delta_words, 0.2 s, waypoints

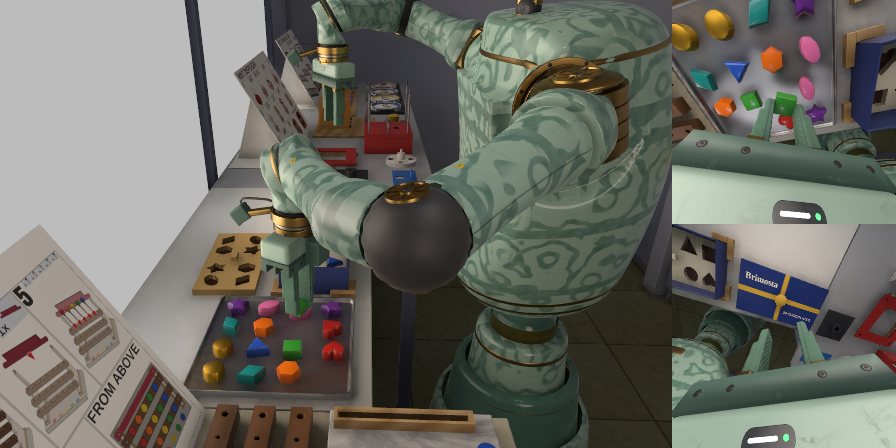R -9 295 1155, 0 100 0, -47 0 88, 36. L -60 445 664, -1 100 0, 50 0 87, 27. Base. Camera 1367, -1 43 90, 100 1 0

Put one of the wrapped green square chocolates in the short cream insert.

R right 1 up 1 L right 40 up 30 away 110 ccw 19 close 1 B500500500
